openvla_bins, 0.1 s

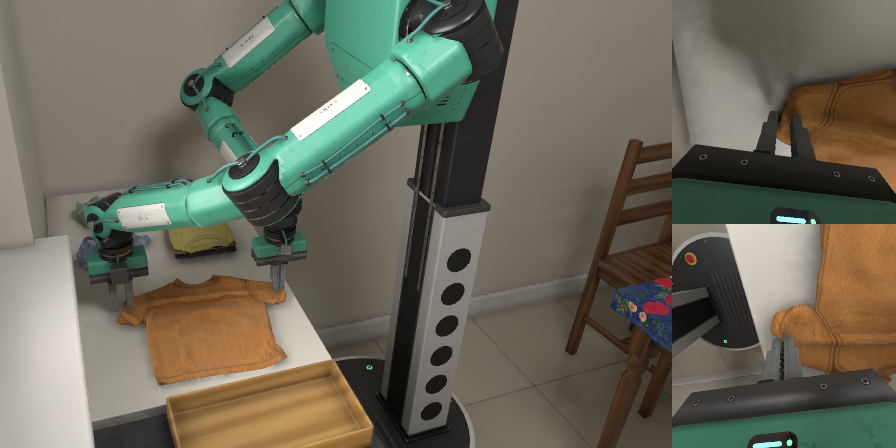R -129 136 1444, -7 87 48, -92 14 -37, 2. L -440 164 1337, -6 87 49, 92 -14 36, 16. Base. Camera 1633, 7 -87 -49

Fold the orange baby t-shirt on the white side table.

128 128 128 128 128 128 3 130 124 125 128 128 128 43 128 128 128
